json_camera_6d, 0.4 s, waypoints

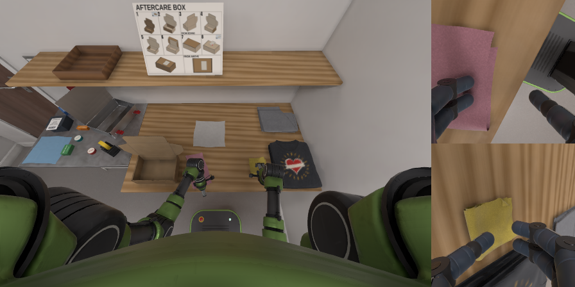R 265 160 892, 0 -17 98, 0 -98 -17, 20, tips 0 -19 145, 12 18 146, -12 18 147. L -85 289 937, 1 52 85, 31 81 -50, 63, tips 0 39 145, 12 -41 147, -12 -42 146. Base. Head 0 60. Camera 975, 0 -50 -87
{"right": {"position": [0.265, 0.160, 0.892], "rotation": [-1.000, 0.002, 0.001, -0.002, -0.985, -0.173], "gripper": 0.020, "thumb": [0.000, -0.019, 0.145], "index": [0.012, 0.018, 0.146], "middle": [-0.012, 0.018, 0.147]}, "left": {"position": [-0.085, 0.289, 0.937], "rotation": [0.950, -0.274, 0.152, 0.313, 0.808, -0.499], "gripper": 0.063, "thumb": [0.000, 0.039, 0.145], "index": [0.012, -0.041, 0.147], "middle": [-0.012, -0.042, 0.146]}, "base": [0.000, 0.000, 0.000], "head": [0.001, 1.048]}

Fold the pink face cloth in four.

{"right": {"position": [0.265, 0.160, 0.892], "rotation": [-1.000, 0.001, 0.001, -0.002, -0.985, -0.173], "gripper": 0.020, "thumb": [0.000, -0.019, 0.145], "index": [0.012, 0.019, 0.146], "middle": [-0.012, 0.018, 0.146]}, "left": {"position": [-0.088, 0.293, 0.939], "rotation": [0.956, -0.255, 0.148, 0.295, 0.825, -0.482], "gripper": 0.058, "thumb": [0.000, 0.037, 0.145], "index": [0.012, -0.038, 0.147], "middle": [-0.012, -0.039, 0.147]}, "base": [0.000, 0.000, 0.000], "head": [-0.001, 1.048]}
